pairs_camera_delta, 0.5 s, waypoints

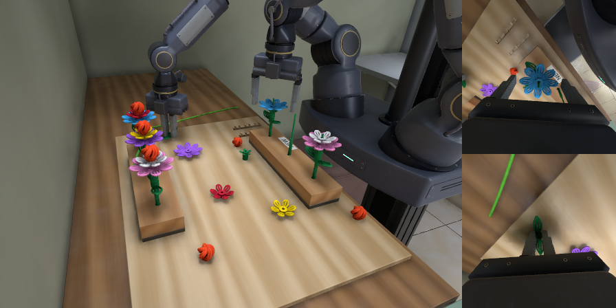R -185 -65 870, -2 85 53, 95 18 -25, 13. L 112 -134 758, -2 85 53, 90 24 -35, 94. Base. Camera 432, 2 -85 -53

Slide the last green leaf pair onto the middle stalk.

R: position x=+44 y=-17 z=-40 rotation rx=+0.0 ry=-4.6 rz=-3.0 grip=-1 | L: position x=+14 y=-32 z=-50 rotation rx=-0.2 ry=+4.6 rz=+2.7 grip=-40 | base forward=+0 left=+0 turn_left=+0.0
